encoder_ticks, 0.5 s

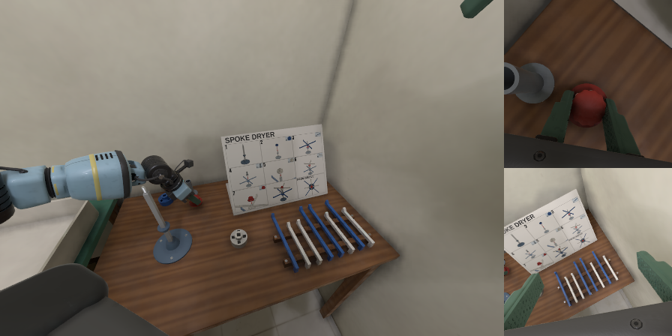R joints 149 30 -62 82 -93 103 34, 547 -156 1334, 60 22 -77, 35 -94 1, 110. L joints 110 71 -100 97 -96 48 1, 553 416 797, 37 -18 -91, -44 -90 -1, 34. Torso joints 380. Base. Head 22 37. Camera 205 32 1297, 75 30 -60, 37 -93 0
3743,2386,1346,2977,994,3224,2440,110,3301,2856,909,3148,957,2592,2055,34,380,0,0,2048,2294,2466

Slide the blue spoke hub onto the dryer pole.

3737,2388,1345,2984,994,3221,2442,110,3401,2886,976,3201,978,2760,2073,22,383,0,0,2048,2293,2466
